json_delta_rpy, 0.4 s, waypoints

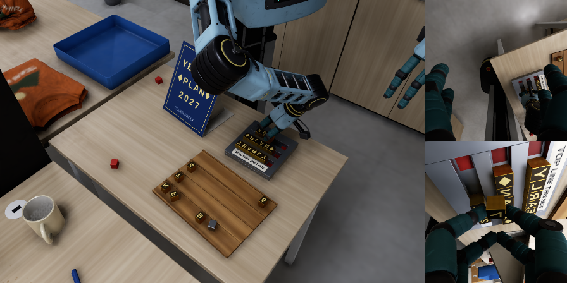R 252 -136 73, -38 -24 -89, 26 -95 15, 16, tips 19 -16 131, 19 16 131, -19 6 128, -19 -5 128. L 511 39 360, 0 0 -100, 0 -100 0, 112, tips 19 66 131, 19 -66 131, -19 -66 131, -19 66 131. Base. Camera 811 -626 836, -59 32 -75, 47 88 0

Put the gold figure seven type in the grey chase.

{"right": {"position": {"x": -2.0, "y": 25.1, "z": -2.4}, "rotation": {"roll": -0.3, "pitch": -0.4, "yaw": 7.0}, "grip": 0.01, "thumb": {"thumb_x": 0.0, "thumb_y": 11.0, "thumb_z": -4.0}, "index": {"index_x": 0.0, "index_y": -18.0, "index_z": -7.0}, "middle": {"middle_x": 0.0, "middle_y": -7.0, "middle_z": -3.0}, "ring": {"ring_x": 0.0, "ring_y": 7.0, "ring_z": -3.0}}, "left": {"position": {"x": -0.4, "y": 0.0, "z": 0.2}}, "base": {"forward": 0.0, "left": 0.1, "turn_left": 0.0}}
